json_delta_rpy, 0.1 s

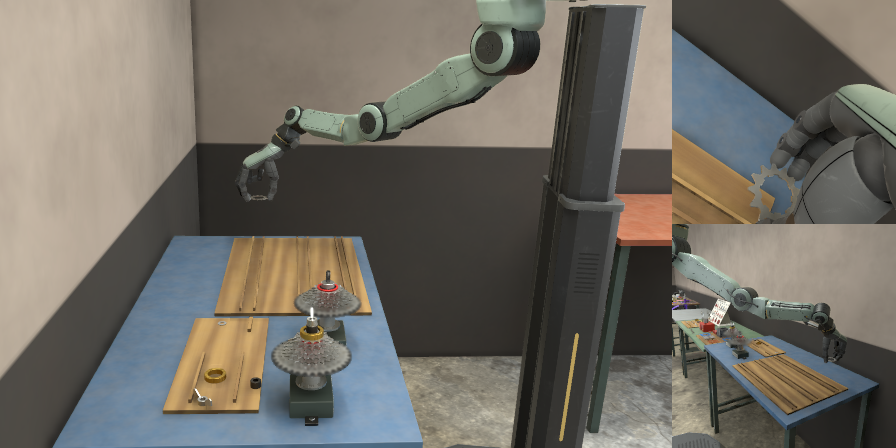R 719 -414 169, 0 2 -100, 98 19 1, 49, tips 20 20 149, 31 88 150, 8 87 150, -13 49 74. Base. Camera 298 1452 678, 9 -95 -30, -99 -10 2

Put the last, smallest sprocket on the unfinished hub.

{"arm": {"position": {"x": 0.0, "y": 0.4, "z": 9.9}, "grip": 0.29}}
